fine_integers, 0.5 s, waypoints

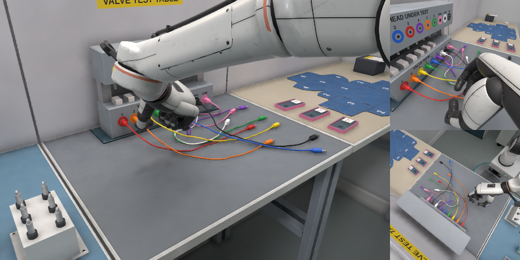R 706 45 964, 50 12 -86, 28 -96 4, 8, tips 24 45 155, 25 89 156, 9 61 105, -14 57 94, -30 56 85. Base. Camera 37 313 1312, 77 -45 -45, -49 -87 1
70598,4498,96427,-29560,-4457,-8227,839,2392,4525,15477,2498,8851,15647,857,6137,10508,-1389,5705,9390,-3039,5555,8454,0,0,0

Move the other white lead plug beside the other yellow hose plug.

69330,4122,96521,-29325,-4605,-7876,880,2400,4533,15477,2500,8904,15638,840,6156,10541,-1391,5712,9424,-2977,5564,8411,6,9,1
